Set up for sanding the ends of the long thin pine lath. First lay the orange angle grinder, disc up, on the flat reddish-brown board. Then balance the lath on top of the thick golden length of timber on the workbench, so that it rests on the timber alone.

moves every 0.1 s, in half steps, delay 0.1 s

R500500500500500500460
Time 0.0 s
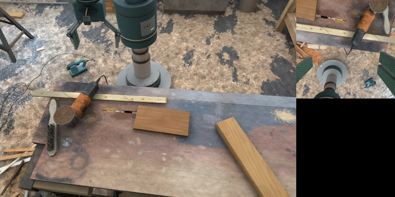C556 R439651425492599491400492499164e473486557

R498502498500494500460
R496504496500486502460
R493510493502470504460
R489514489501450506460
R485518484503434508479
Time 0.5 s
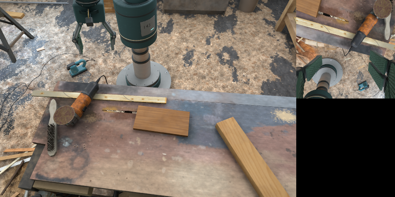C556 R437653424491599491402490481124e472486555

R483518484505422511500
R482518482505416513500
R483518484503414512500
R485518484505414513500
R485516486505414515500
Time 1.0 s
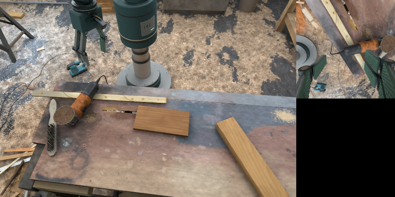C556 R433658419490599487446484417105e470487549

R485516486504414517500
R487516487504416517500
R487516485506416517500
R487514489506416517500
R487514489506416519500
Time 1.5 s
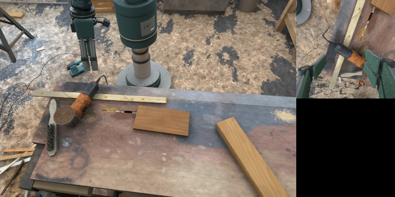C556 R429663415488598483528487405105e468488543

R487514487506416519500
R487514487506416519500
R487514489508416521500
R489514489508416521500
R487514487508416521500
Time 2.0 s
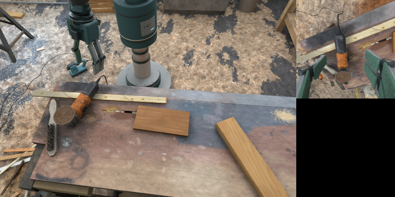C556 R426667412486597479590503457105e467489538

R487514489508418523500
R487514489508418523500
R487514489508418523500
R487514487510418525500
R489514487510416525500
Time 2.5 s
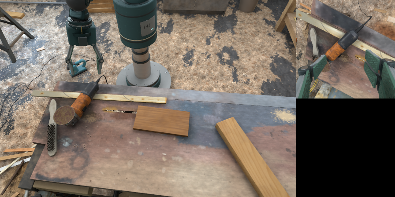C556 R422671408484595474586526543105e464491532

R487514487510418525500
R487514487509418527500
R487516487509418527500
R485516488511420527500
R485516486511420529500
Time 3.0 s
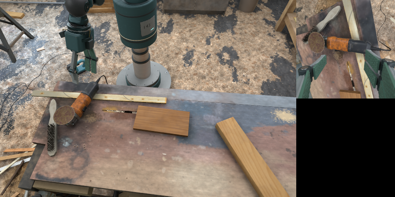C556 R419675405483594471528533590105e463492528

R487516487511420529500
R485516484511418529500
R484518482511420529500
R483520484513420531500
R483520484513426529500
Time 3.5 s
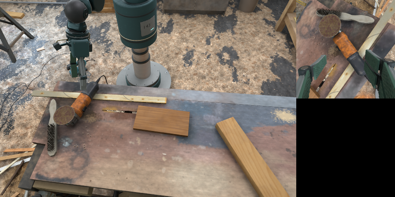C556 R414680401481592466447519583105e460495521

R485518484510436525500
R489512489508452519500
R493508491505470513500
R494504495503486506500
hold
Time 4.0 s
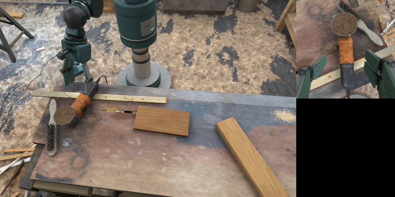C556 R411684397480591464413500549105e457498515

R500500500500500500500
hold
hold
R500506500
R498516500
R496536496
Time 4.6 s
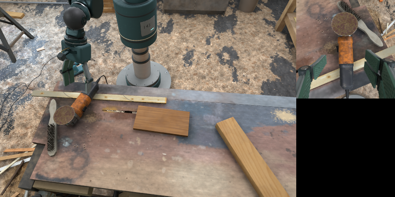C556 R411686397480591464413500548105e456498513

R495558493
R493572491
R493576491
R493570491
R495560491502500500500
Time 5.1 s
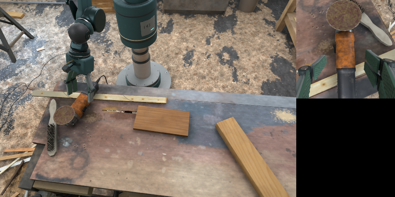C556 R409705395480591463413500548105e449509495

R497544494
R498530498
R500514500
R502504500
hold
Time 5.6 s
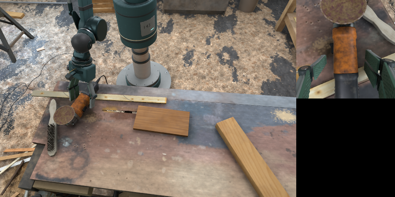C556 R409712394480591464412500548105e447514488

hold
R500500500500500500460
R500500500500500500460
R500500500500500500460
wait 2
R500500500500500500460
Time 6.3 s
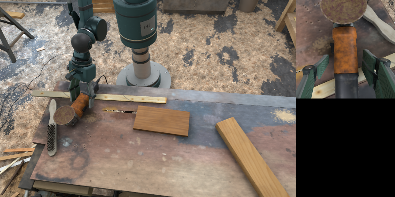C556 R409712394480591464413500548072e447514488

R500500500500500500460
R500500500500500500460
R500500502500500500460
R498500502500500500490
R498498500500500500490
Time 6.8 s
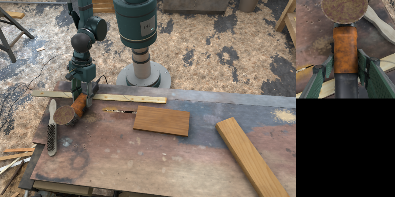C556 R409712394480591464412500548061e447514488

R500490500500502500490
R500476500
R500450500500502500500
R502426500498502502500
R508404503496508504500
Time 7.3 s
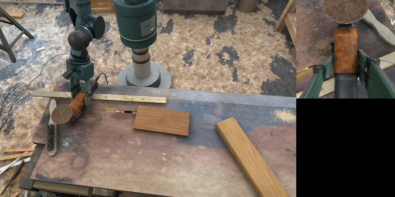C556 R409706394481593467413500549061e448511492

R518406498494514503500
R547430489494516501500
R575458477496516502500
R593478475498518502500
R599490474498520500500
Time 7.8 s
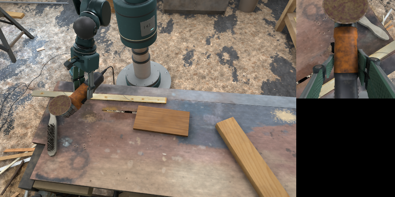C556 R424689390473592472424498565061e463501505

R602496470496522500500
R601494472496522500500
R601494472496522500500
R599496472498522500500
R599496472498524500500
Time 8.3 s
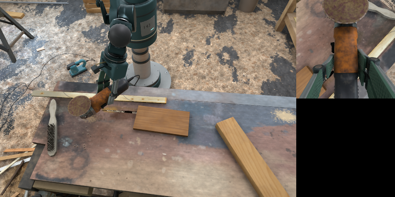C556 R448689383466592479441497581061e474504499

R599494472496524500500
R601494472496524502500
R601496472496524504500
R599496472496522504500
R599494472496520502500
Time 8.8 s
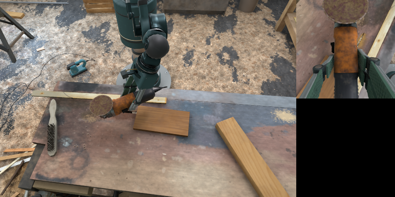C556 R476690375458590488465497594061e488510490

R599494472496520502500
R599496472496520504500
R595502471493518505500
R587512475496516504500
R558532484496512502500
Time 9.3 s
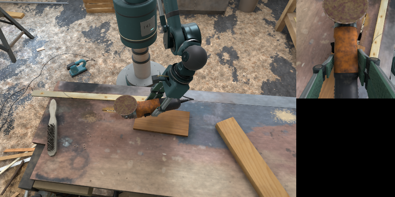C556 R505692367453588495487499599061e505521479

R531544491498508502500
R510536497498504502500
R504518500
R502500502
R502494500
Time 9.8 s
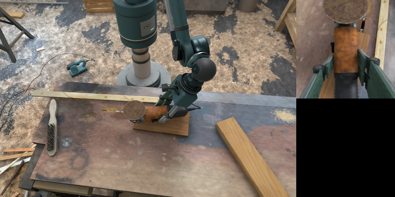C556 R509702366453588496490500600061e509527473

hold
hold
hold
R502490500
R502494500499502506500
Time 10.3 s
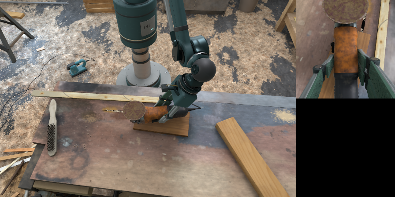C556 R509702366453588496490500600061e509527473

R502502500
R502512500
R500520500
R502518500
R502510500
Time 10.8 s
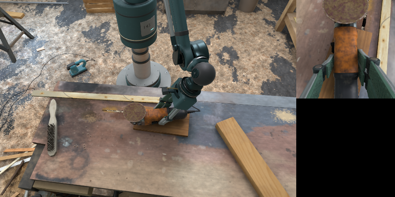C556 R509708366452588496491500600061e511531470

R502500500
R502494500498500504500
R502492502
hold
hold
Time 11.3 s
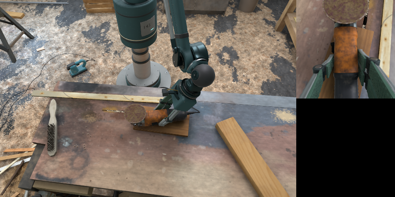C556 R509709366452587495491501600061e511532469

hold
R500500500500500500539
hold
hold
hold
R500498500
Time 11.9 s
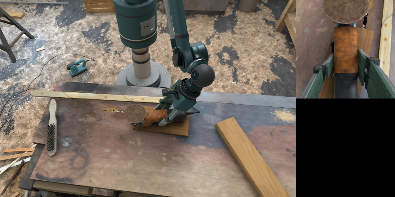C556 R509709366452587495491500600061e511532469

hold
hold
hold
R502494500
R502484500
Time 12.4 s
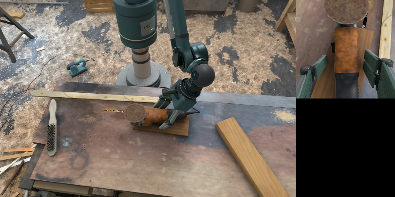C556 R509709366452587495491500600100e511531469

R504466500
R506444501
R501426506500500498500
R487420513500502496500
R458436522499502492500
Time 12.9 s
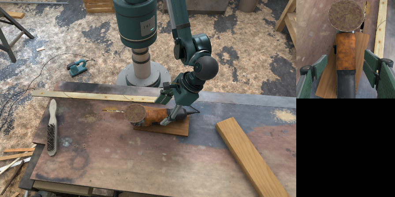C556 R509695367453588496491500600100e507522479

R426468533497504488500
R407492541497504486500
R403502543499504486500
R403502541499506486500
R403502541500508484500
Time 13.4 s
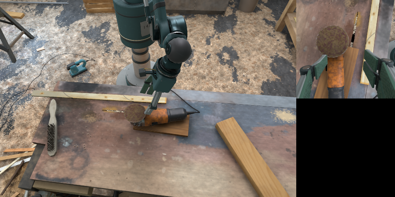C556 R490689376463593496495502600100e494512488

R403500543502508484500
R405500541502506484500
R405502543502506484500
R403502543500506484500
R405502541500506484500
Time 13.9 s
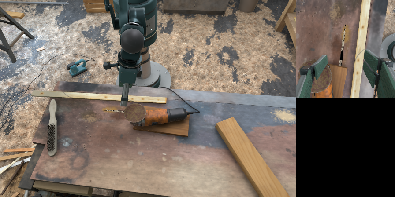C556 R461689388481598498502502600100e474505498

R405502541501508486500
R405502541503506488500
R405500543503506488500
R410502539501506490500
R420502534501504492500
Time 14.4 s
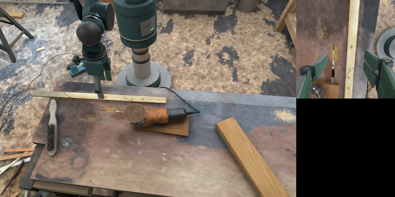C556 R437690399495600499507501600100e462503502

R441502526502502496500
R462502516502502500500
R481500506
R492500501502500502500
hold
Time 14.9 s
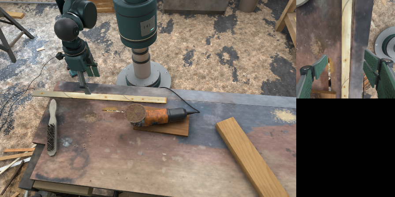C556 R422690405500600499510501599100e454503505

R502500500
hold
hold
R500512500500500500466
R500524500
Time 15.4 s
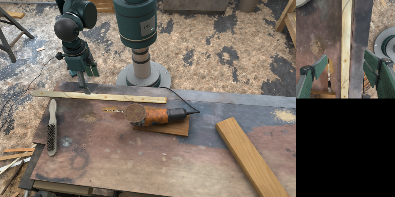C556 R422690405499600500510500600100e455503505

R500546498
R500562500
R500572498
R500570500
R500562500
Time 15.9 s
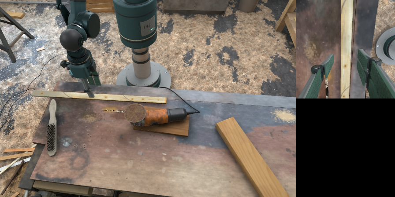C556 R422704405499600499510501600066e451509494

R500548502
R500532500
R500520500
R500510500
hold
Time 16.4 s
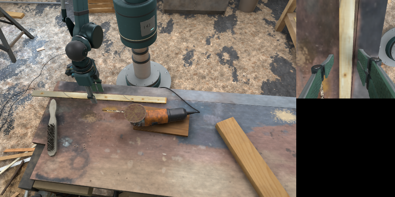C556 R422716405499600499510501600066e448516484

hold
R500500500502500500460
R500500500502500500460
R500500500500500500460
hold
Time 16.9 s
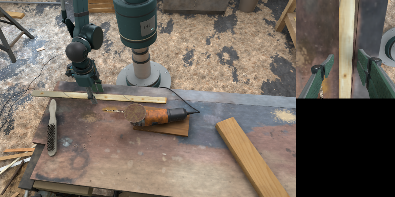C556 R422717405499600500510500600066e448517484

R500500500500500500460
R500500500500500500460
R500500500500500500490
R500500500500500500490
R500498500500500500490
R500488500
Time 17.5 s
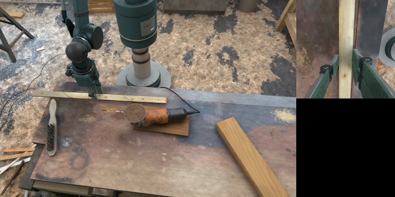C556 R422717405499600500510500600036e448517484

R500474500
R500452500
R500434500
R500426502
R500428500
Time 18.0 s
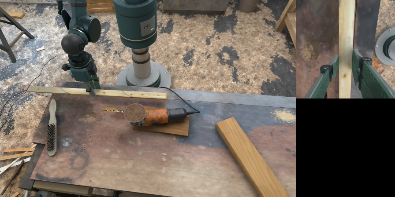C556 R422702405500600501510499600035e452509495

R500448500
R500468500
R500486498
hold
hold
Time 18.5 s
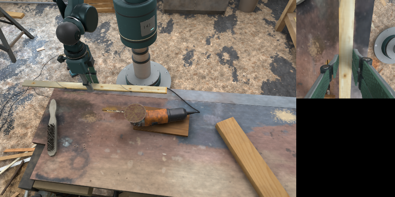C556 R422694405499600500510500600035e454504501

hold
R506490497500502500500
R515480493500504500500
R529466487500506500500
R544456478500506500500
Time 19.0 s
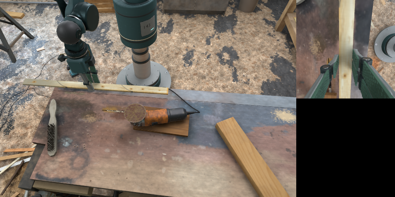C556 R425691404499600500512500599035e455504503

R563450468500510500500
R576452459498512498500
R587462458498514498500
R591474455498514498500
R593488453498516498500
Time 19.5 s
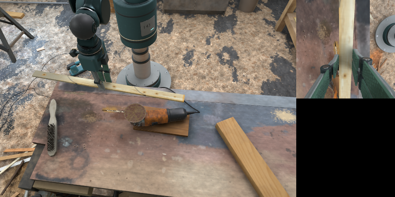C556 R445679394498600501524499597035e464500507

R593496453496516496500
R595500451496516496500
R595500451498518496500
R597502451498518496500
R595500453498518496500
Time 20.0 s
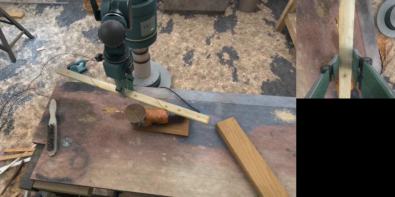C556 R474678380498600501542500591035e475504499

R595500451498518498500
R593502451498520498500
R593502451496520498500
R595500453496520496500
R595500453496520496500
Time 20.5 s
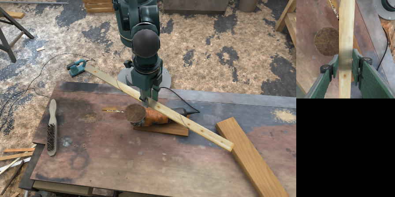C556 R497678368498600501558500582035e484508493

R593500451498520496500
R595502451498520498500
R595502451498520498500
R595500453496520498500
R593502451496520496500
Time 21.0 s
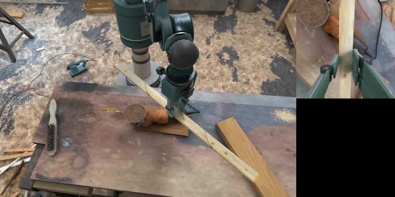C556 R526678354498600501575501566035e497517482

R595502451496520496500
R595502451498518498500
R595500453498518498500
R593502451496518498500
R593502453496518496500
